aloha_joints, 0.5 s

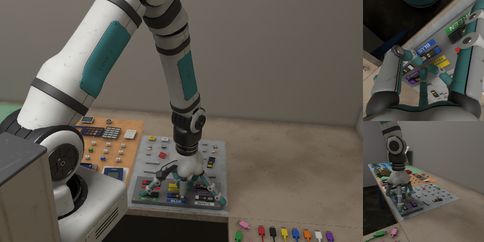R joints 14 39 123 0 18 -33, 465 -98 27, 0 0 -100, 94 34 0, 17, tips 0 -16 133, 110 -36 132, 10 13 133, -10 14 133, -111 -36 131. Torso joints 736. Base. Camera -356 -451 822, 77 35 -53, 44 -90 4
[0.238, 0.680, 2.143, -0.002, 0.318, -0.584, 0.11, 0.000, -0.016, 0.133, 0.110, -0.036, 0.132, 0.010, 0.013, 0.133, -0.010, 0.014, 0.133, -0.111, -0.036, 0.131, 0.736, 0.000, 0.000, 0.000]

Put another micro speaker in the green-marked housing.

[0.180, 0.820, 1.801, 0.012, 0.521, -0.065, 0.10, 0.000, -0.016, 0.133, 0.113, -0.036, 0.129, 0.009, 0.013, 0.132, -0.009, 0.013, 0.132, -0.113, -0.037, 0.129, 0.736, 0.000, 0.000, 0.000]
